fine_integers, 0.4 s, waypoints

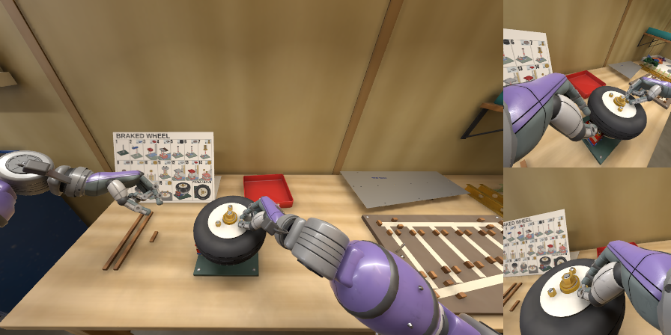R 452 21 991, 19 70 -69, 98 -17 9, 0, tips 17 36 124, 17 57 125, 7 45 63, -10 43 56. L 454 247 1046, -32 -67 -67, -90 43 0, 9, tips 15 -30 125, 15 -64 125, 6 -44 74, -10 -40 66. Base. Head 0 34. Camera 164 0 1358, 83 0 -56, 0 -100 0
45207,2142,99134,-19124,-16684,-9083,30,1652,3585,12369,1701,5704,12541,665,4528,6257,-1040,4259,5618,45362,24705,104625,12698,-20001,5647,915,1477,-2973,12451,1511,-6390,12506,605,-4386,7442,-991,-3999,6597,0,0,0,12,6004

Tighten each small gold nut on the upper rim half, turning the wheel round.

45289,2145,99127,-19090,-16793,-8980,191,1600,3418,12399,1679,5872,12565,661,4527,6244,-1038,4262,5610,45422,24649,104591,12696,-20045,5617,973,1429,-2915,12443,1473,-6427,12500,583,-4396,7400,-993,-3998,6607,-23,-14,0,8,6003
